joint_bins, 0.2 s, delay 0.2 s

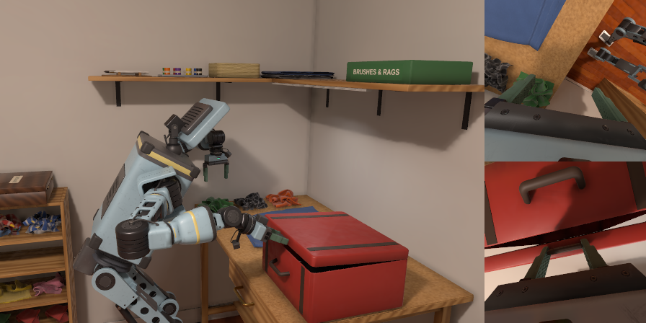R joints 133 119 -102 135 -117 33 -155, 429 -493 216, 90 4 -43, -4 100 1, 60. L joints 134 64 -80 130 110 -103 -1, 371 268 242, 0 0 -100, -94 -34 0, 110. Torso joints 372. Base. Camera -79 -1759 767, 27 94 -21, 96 -28 2

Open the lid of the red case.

128 119 149 124 144 143 127 132 128 128 128 128 128 128 128 255 128 128 128 128
